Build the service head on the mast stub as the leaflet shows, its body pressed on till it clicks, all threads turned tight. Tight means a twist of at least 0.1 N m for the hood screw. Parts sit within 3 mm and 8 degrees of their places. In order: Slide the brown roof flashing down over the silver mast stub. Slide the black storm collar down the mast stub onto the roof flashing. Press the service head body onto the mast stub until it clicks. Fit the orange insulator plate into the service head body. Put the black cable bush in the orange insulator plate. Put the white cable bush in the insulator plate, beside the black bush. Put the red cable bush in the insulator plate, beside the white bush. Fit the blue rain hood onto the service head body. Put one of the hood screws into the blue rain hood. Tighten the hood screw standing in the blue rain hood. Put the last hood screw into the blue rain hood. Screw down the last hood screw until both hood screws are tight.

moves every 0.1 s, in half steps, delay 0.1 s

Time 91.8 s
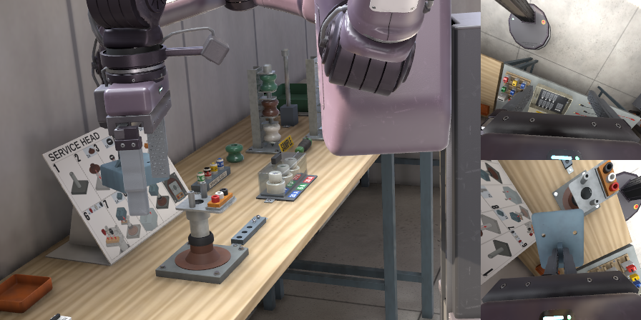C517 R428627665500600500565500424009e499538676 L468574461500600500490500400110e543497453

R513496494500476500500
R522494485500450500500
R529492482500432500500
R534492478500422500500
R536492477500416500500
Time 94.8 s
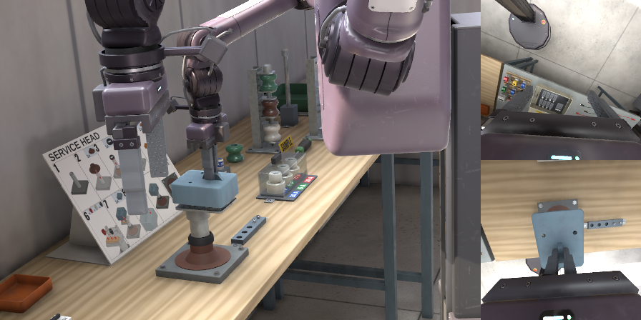C517 R473639664499600505541496591009e534543694 L467574461500600500490500401110e542497453

R502510499
R503506501e498508501
R503502501e497508499
R501500506e495504498
R498498510e497500499
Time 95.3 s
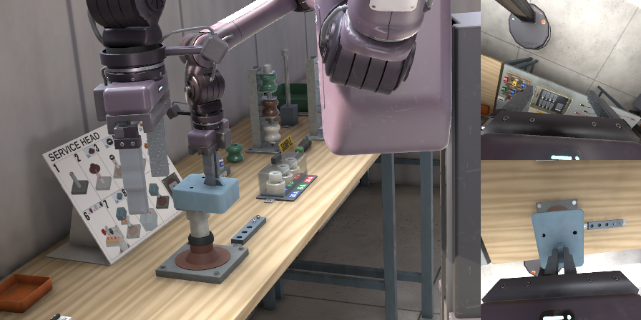C517 R474642664498600507541495591009e534544693 L467574461500600500490500401110e542497453

R499498507497500499500e501504502
R501500506495500498500e500504500
R501502506493500499500
R500504504494500501500
R499504503497500499500
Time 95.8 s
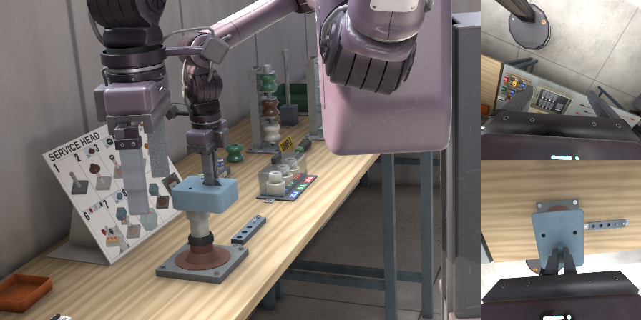C517 R473643665499600502541499591009e535545694 L467574461500600500490500401110e542497453

R500504500
hold
R500500500501500502500
hold
hold
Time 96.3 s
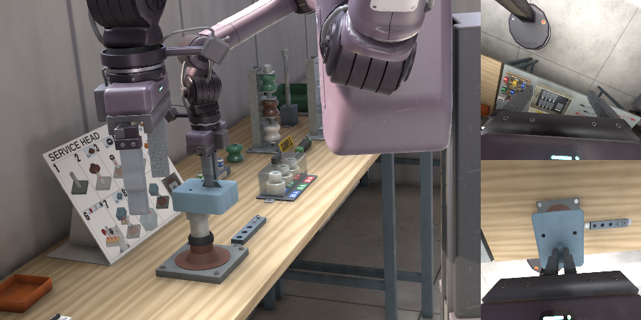C517 R473644665500600500541500591009e534545694 L468574461500600500490500401110e542497453

R503498501500500500500
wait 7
R502498499500500500515
hold
hold
hold
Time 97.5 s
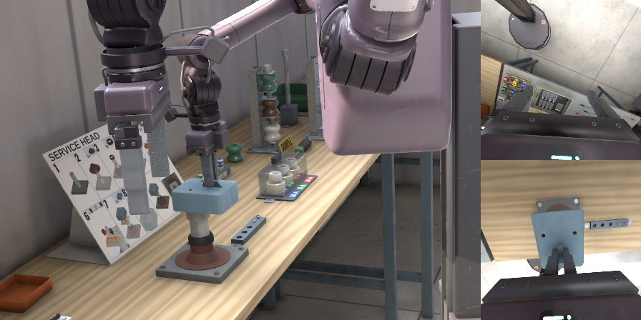C517 R473644665501600500541500591009e534545694 L467574461500600500490500401110e542497453

hold
hold
hold
hold
R503468501501498502500
R504442509501490502500
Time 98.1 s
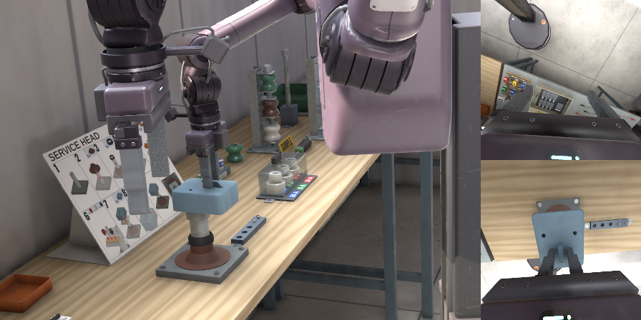C517 R473643665501600500541500591024e534545694 L467574461500600500490500401110e542497453

R518450544500468500500
R536476582500446500500
R543506601500436500500
R544532603500434500500
R538556595500436500500
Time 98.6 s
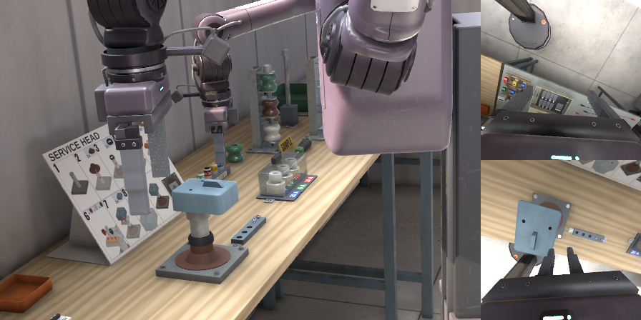C517 R480636683499600500500500600024e548548695 L468574461500600500490500401110e542497453

R534572583500436500500
R532580578500436500500
R531580576502436499500
R532580573503438501500
R533582571501438502500
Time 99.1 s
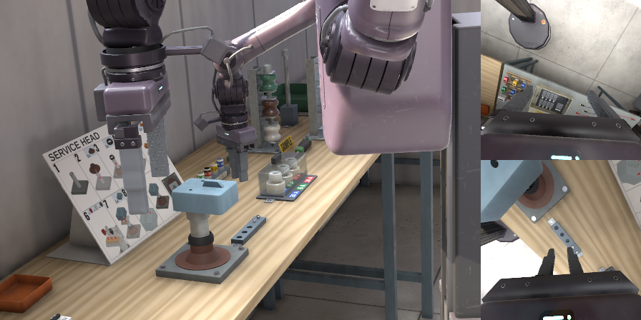C517 R490660709500600500439501579024e551550695 L467574461500600500490500401110e542497453

R530584563501438502500
R522584552501442502500e445520495
R513574527500454500500e448528493
R505558506500468500500e456522492
R499530498501484502500e476516496
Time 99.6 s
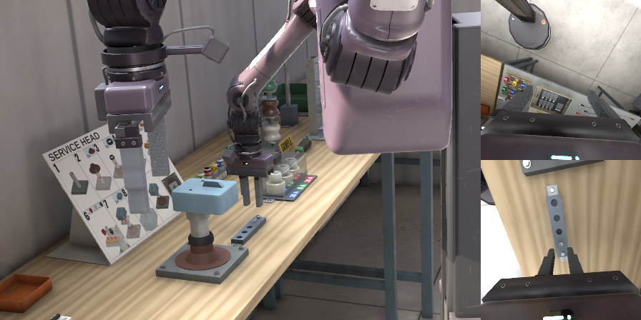C517 R494681720501600499409501542024e537555694 L467574462500600500490500401110e542497453

Re495504498
hold
R503496496500500500500
R501500497
R501514497
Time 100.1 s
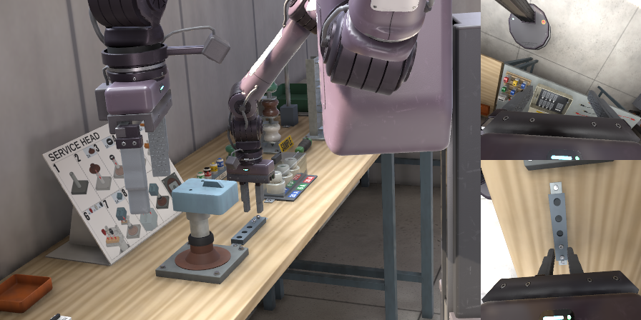C517 R494682720500600499409500540024e537556694 L468574461500600500490500401110e542497453

R501526497
R503526496
R503520496
R504510498
hold
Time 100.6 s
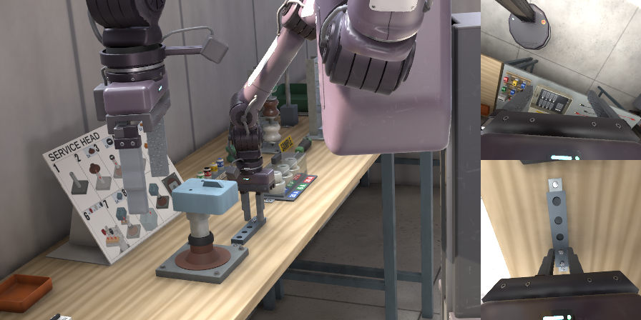C517 R495688720500600499408501540024e533559693 L467574461500600500490500401110e542497453

hold
hold
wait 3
R501496497
hold
hold
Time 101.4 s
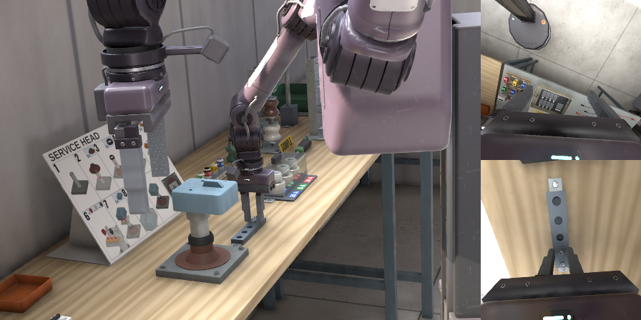C517 R494688719500600499409501540024e533559693 L467574461500600500490500401110e542497453

hold
R500498500501500502476
hold
hold
hold
hold
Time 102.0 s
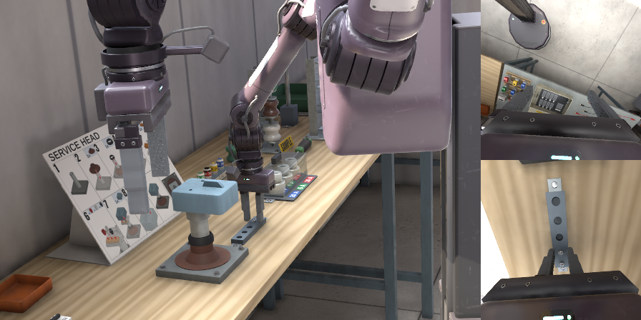C517 R494688720500600500409500540011e533559693 L468574461500600500490500401110e542497453

hold
hold
hold
R503462496
R500422496500506500500
R495394485499522498500
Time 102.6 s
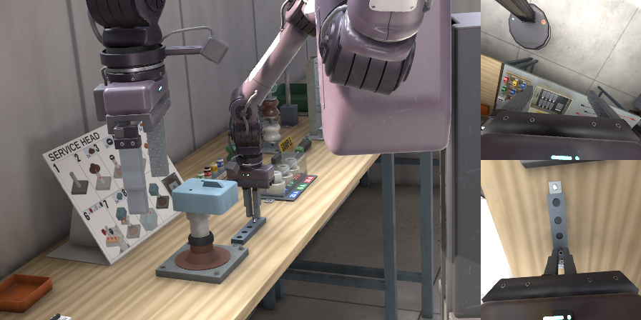C517 R494680719499600500409499542009e539554694 L467574461500600500490500401110e542497453

R485384467499538498500
R470388445500546500500
R458400425500550500500
R450406415499550498500
R449410414499548498500
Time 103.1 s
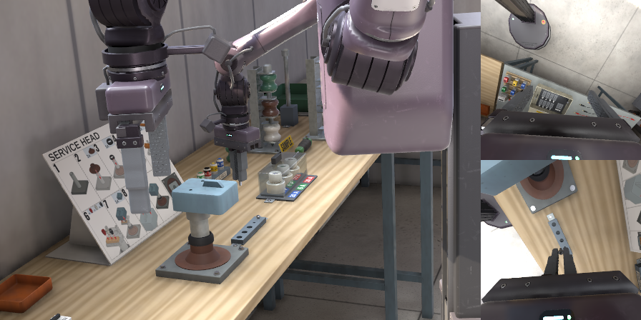C517 R486654706499600500431499572009e551550695 L468574461500600500490500401110e542497453

R448412412499550498500
R450416411500550500500
R448430407500550500500
R450452411499548498500
R463496435499536498500
